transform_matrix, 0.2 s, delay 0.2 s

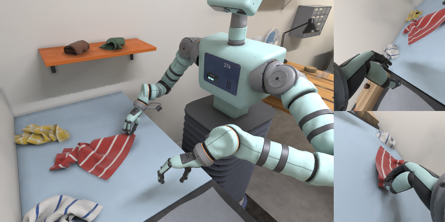R 439 -165 835, 17 5 -98, 94 27 18, 0, tips 14 35 102, 18 48 104, 4 49 104. L 477 204 926, 20 -9 -97, -87 44 -22, 48, tips 13 -10 105, 18 -70 106, 4 -71 105. Base. Camera 729 511 1414, -49 -69 -53, -82 56 3
right matrix: -0.279 0.945 0.172 0.439 0.960 0.275 0.046 -0.165 -0.004 0.178 -0.984 0.835; gripper: 0.000; thumb: 0.014 0.035 0.102; index: 0.018 0.048 0.104; middle: 0.004 0.049 0.104
left matrix: -0.451 -0.869 0.202 0.477 -0.892 0.442 -0.093 0.204 -0.008 -0.222 -0.975 0.926; gripper: 0.048; thumb: 0.013 -0.010 0.105; index: 0.018 -0.070 0.106; middle: 0.004 -0.071 0.105
base: 0.000 0.000 0.000

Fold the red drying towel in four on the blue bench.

right matrix: -0.310 0.936 0.170 0.407 0.951 0.305 0.051 -0.168 -0.004 0.177 -0.984 0.835; thumb: 0.014 0.038 0.101; index: 0.018 0.045 0.103; middle: 0.004 0.048 0.104
left matrix: -0.679 -0.721 0.139 0.499 -0.734 0.669 -0.116 0.159 -0.009 -0.180 -0.984 0.914; gripper: 0.040; thumb: 0.013 -0.013 0.105; index: 0.018 -0.066 0.106; middle: 0.004 -0.067 0.105
